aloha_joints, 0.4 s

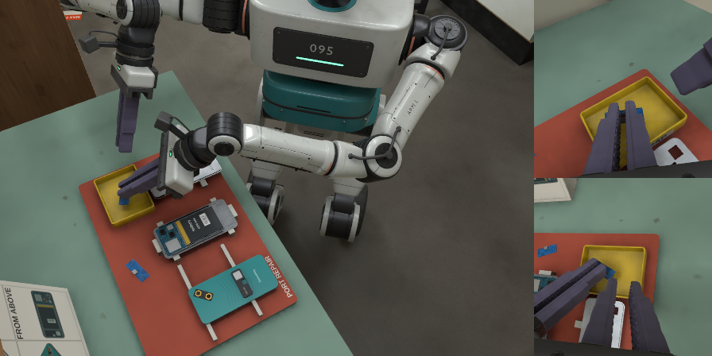R joints 122 80 -90 133 -93 95 103, 411 -344 110, 52 -10 -85, -69 -63 -34, 16. L joints 75 -15 -64 69 -118 59 2, 483 -321 59, 23 -76 -61, -96 -28 0, 8. Torso joints 201. Camera 931 60 870, -55 -12 -83, -23 97 1
[1.309, -0.261, -1.118, 1.205, -2.059, 1.029, 0.039, 0.06, 2.135, 1.401, -1.568, 2.321, -1.618, 1.666, 1.798, 0.13, 0.201]

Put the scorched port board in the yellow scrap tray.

[1.277, -0.254, -1.135, 1.198, -2.056, 1.004, 0.015, 0.00, 2.135, 1.402, -1.568, 2.322, -1.618, 1.666, 1.798, 0.13, 0.201]
